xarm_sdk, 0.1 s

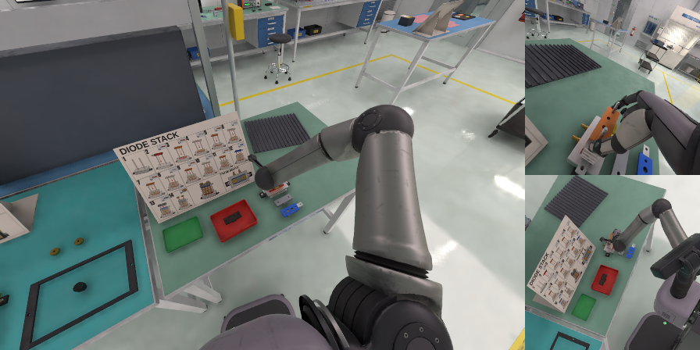R 529 -214 99, 44 8 -89, 19 -98 0, 42, tips 13 2 104, 13 75 105, 5 38 52, -8 37 46. Base. Head -18 52. Camera 122 -25 673, 58 -19 -79, -31 -95 0
arm.set_servo_cartesian([528.8, -214.0, 98.7, 179.7, -26.8, 11.0])
arm.set_gripper_position(446)
arm.move_thumb(13.1, 1.5, 104.3)
arm.move_index(12.6, 74.6, 105.4)
arm.move_middle(5.3, 38.2, 52.3)
arm.move_ring(-8.5, 36.6, 46.5)
base.move(0.0, 0.0, 0.0)
head.move(-18.0, 52.0)

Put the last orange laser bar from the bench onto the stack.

arm.set_servo_cartesian([528.9, -213.8, 97.2, 179.6, -26.6, 11.0])
arm.set_gripper_position(300)
arm.move_thumb(13.1, 3.0, 104.3)
arm.move_index(12.6, 72.6, 105.4)
arm.move_middle(5.3, 38.2, 52.2)
head.move(-18.0, 51.9)
